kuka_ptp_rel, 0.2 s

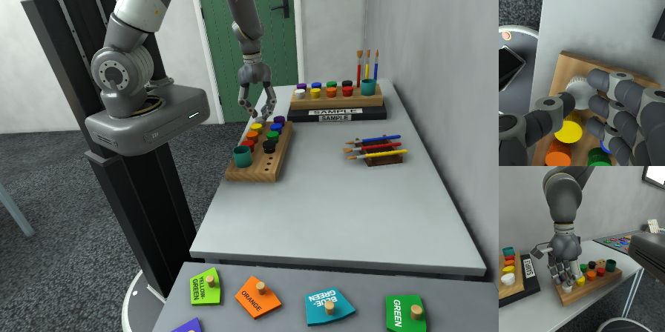R joints -39 34 49 128 -56 43 70, 118 408 93, 0 0 -100, 76 65 0, 14, tips 0 -20 176, 30 14 179, 0 17 178, -30 17 178. Torso joints 778. Base. Camera 827 -374 530, -61 59 -53, 75 65 -14

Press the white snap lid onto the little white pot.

PTP_REL {A1 -0.15, A2 0.12, A3 -0.17, A4 -0.01, A5 -0.14, A6 -0.12, A7 0.18}
GRIP(4.7)
SET_thumb({thumb_x 0.0, thumb_y 2.8, thumb_z 0.0})
SET_index({index_x 0.0, index_y -3.5, index_z 0.1})
SET_middle({middle_x 0.0, middle_y -2.9, middle_z 0.0})
SET_ring({ring_x 0.0, ring_y -2.9, ring_z 0.0})
